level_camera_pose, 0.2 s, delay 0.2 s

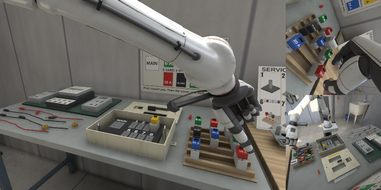R 285 257 400, 52 84 -16, 33 -2 94, 34, tips 21 28 177, 22 105 178, 9 62 105, -14 57 94, -30 55 84. Base. Camera 1189, 0 30 95, 100 1 0
R571564350552584484533498594034t500500500i500500500m500500500r500500500l500500500 B500500500

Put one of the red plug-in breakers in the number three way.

R571565350553583483533498594031t500503500i500497500r500501500
